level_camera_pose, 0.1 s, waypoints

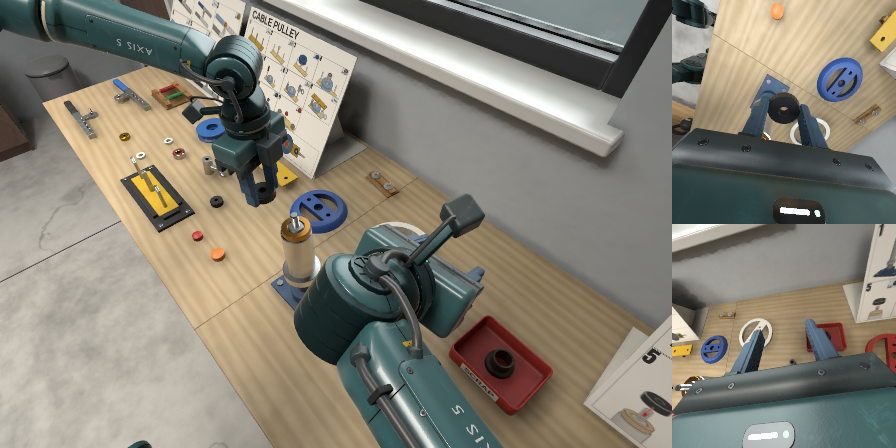R 118 361 262, 56 57 61, 73 2 -69, 58. L -134 437 466, -1 100 0, 51 0 86, 40. Base. Camera 654, -2 75 66, 100 3 0
R529590316556557561573502431058 L467609367499600500551500586040 B500500500

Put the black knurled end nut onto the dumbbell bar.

L472600360499600500554500584031
